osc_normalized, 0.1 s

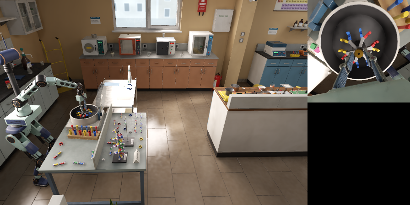R 572 200 186, 0 0 -100, -41 -91 -1, 40. Base. Camera 1450 -1583 1351, -4 86 -51, 100 6 1

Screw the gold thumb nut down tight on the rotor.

[0.000, 0.000, 0.000, -0.008, 0.003, 0.333, 0.42, 0.000, 0.000, 0.000]
